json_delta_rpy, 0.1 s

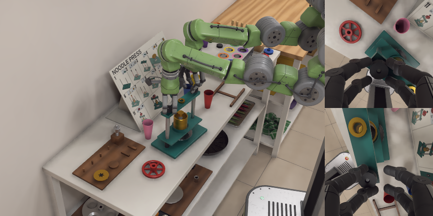R 547 13 219, 1 1 -100, 81 -58 0, 25, tips 21 -25 147, 18 16 146, -18 16 146, -18 -9 143. L 608 175 218, 0 0 -100, 21 -98 0, 22, tips 18 19 147, 18 -19 146, -18 -19 146, -18 19 147. Base. Camera 390 1429 1216, 15 -77 -62, -98 -20 1

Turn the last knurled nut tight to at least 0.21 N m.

{"right": {"position": {"x": -0.4, "y": 0.6, "z": 0.2}, "grip": 0.00, "index": {"index_x": 0.0, "index_y": -1.8, "index_z": -0.8}, "middle": {"middle_x": 0.0, "middle_y": -1.8, "middle_z": -0.8}, "ring": {"ring_x": 0.0, "ring_y": 1.9, "ring_z": -0.5}}, "left": {"position": {"x": -0.2, "y": 0.4, "z": 0.0}}}
